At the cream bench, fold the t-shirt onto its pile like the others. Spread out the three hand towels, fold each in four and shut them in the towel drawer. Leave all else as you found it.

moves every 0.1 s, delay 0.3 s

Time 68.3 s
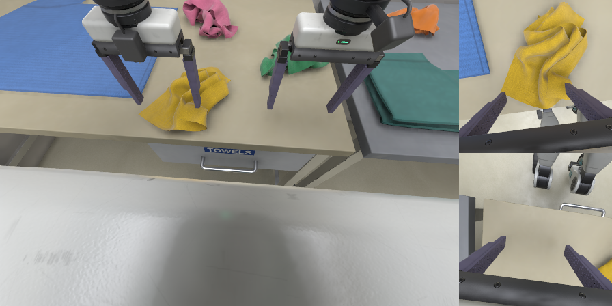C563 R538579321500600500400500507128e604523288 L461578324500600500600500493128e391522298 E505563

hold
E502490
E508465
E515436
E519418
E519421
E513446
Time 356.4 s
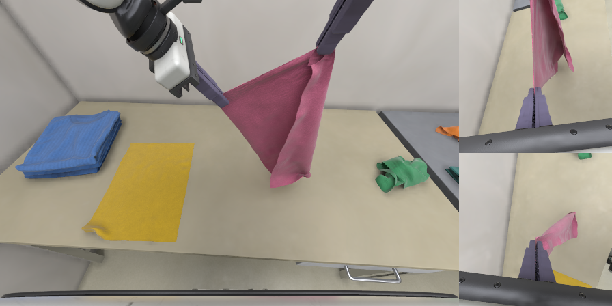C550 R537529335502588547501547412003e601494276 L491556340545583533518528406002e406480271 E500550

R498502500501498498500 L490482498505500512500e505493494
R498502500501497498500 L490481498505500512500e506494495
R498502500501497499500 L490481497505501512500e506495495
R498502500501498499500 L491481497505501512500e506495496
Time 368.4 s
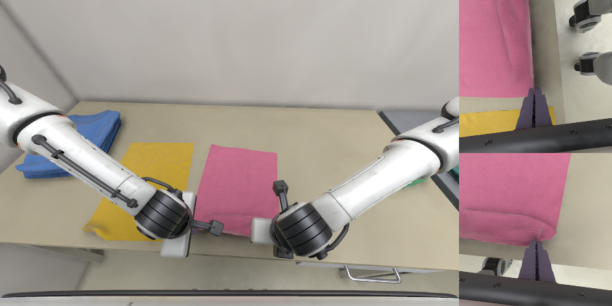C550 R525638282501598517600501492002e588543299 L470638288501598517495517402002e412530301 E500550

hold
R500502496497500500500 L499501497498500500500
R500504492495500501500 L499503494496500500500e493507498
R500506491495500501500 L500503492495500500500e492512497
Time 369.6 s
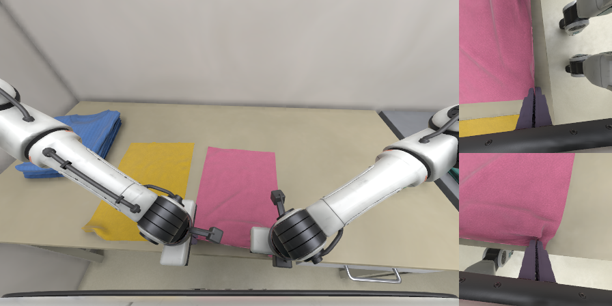C550 R525641277500600509600501492003e589546299 L470640284501599511495511401002e409535301 E500550

R504502500498500500500 L500500497
R505502500498500500515 L500499497498500500514
R506501500498500500500 L500499494
R507500499498500500509 L500500494498500500522
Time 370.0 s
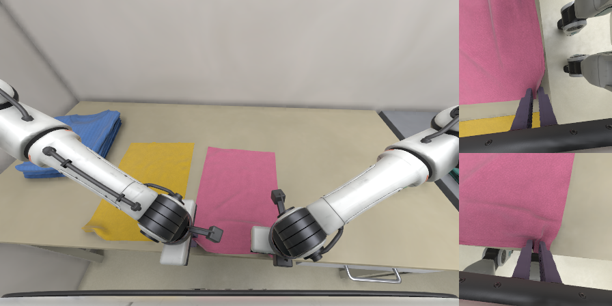C550 R526641277500600507600501492028e590546298 L470640283501600508495508400008e409535300 E500550

R508499500498500500500 L499499492496500501500
R510499500498500500510 L499497491495500501506
R513497499497500500500 L500494490495500500500
R513494499497499500500e515486493 L499490490494500500500
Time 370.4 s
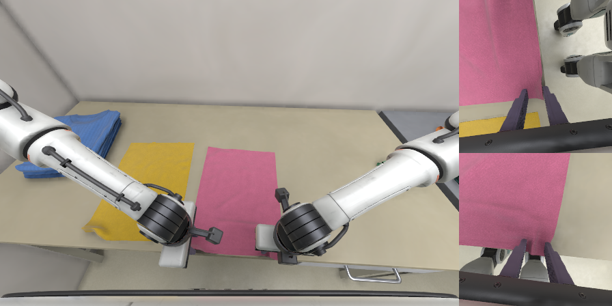C550 R529641277500600504600500492039e594545296 L470640280500600504495504400033e408535300 E500550

R510487500496496500500 L499485495493500501500
R505479502495494500500 L500481502493500501500
R503473503494492501500 L500479506493500500500
R503471504494490501500 L501478507493500500500
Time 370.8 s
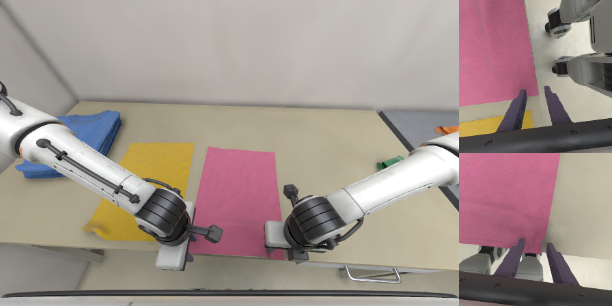C550 R534637277500600498600500496049e600539293 L470634277499600494495494400039e407532300 E500550

R505475505497488500500 L501480508
R508479506500486500500 L501482509501500500500
R511480507501485501500 L501483510
R514481509502485500497 L501484510502500500500e498486496
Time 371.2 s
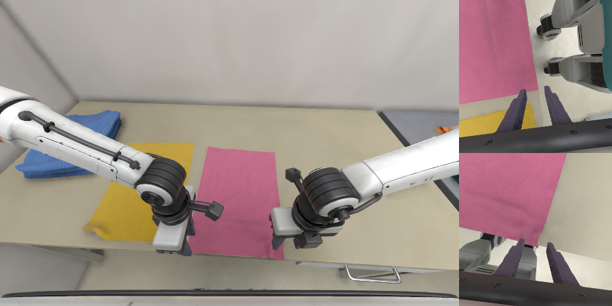C550 R536625279500600492599501512049e605530290 L470625280500599487495487401039e403525297 E500550

R518482511502485500500e515485482 L502484512503500500500
R520482513501485500500 L503484512
R523483514501485500496 L503485513502500500500
R526484516501484500500 L503486514503500500500
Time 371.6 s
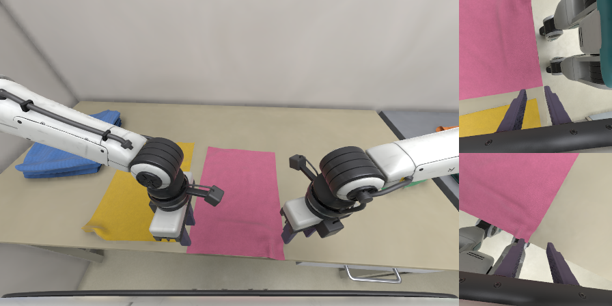C550 R543617283500600495594502535049e612524282 L471617285500600491495491401039e402520296 E500550

R530485517501484500500 L503486515
R532486518501485500500 L504486515502500500500
R535488520502485500500 L504487516502500500500
R537489522502484500496 L504489517503500500500
